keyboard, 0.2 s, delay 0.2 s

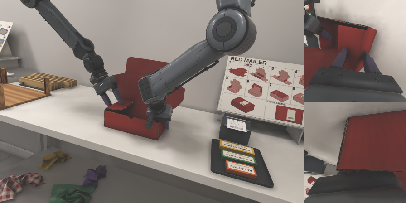R 93 363 807, 32 79 52, -93 17 31, 21. L -133 312 868, 56 81 -18, -77 59 25, 52. Base. Camera 398, 3 31 95, 99 -11 0

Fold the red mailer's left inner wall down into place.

R> x2 L> d1 f13 w3 i12 q3 j7 x9
